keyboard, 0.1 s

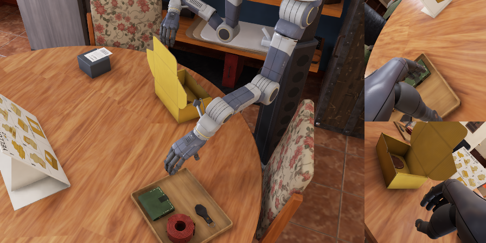R -31 901 1523, -6 97 -24, -23 -25 -94, 26, tips 15 26 124, 21 67 125, 4 67 125, -13 68 122, -27 70 110. L 21 940 809, -1 100 1, 91 0 41, 94, tips 15 8 124, 21 -102 125, 4 -101 126, -13 -102 122, -28 -101 104. Base. Camera 1038, 1 68 73, 100 -2 0

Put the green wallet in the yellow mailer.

L> a17 f5 s22 q2
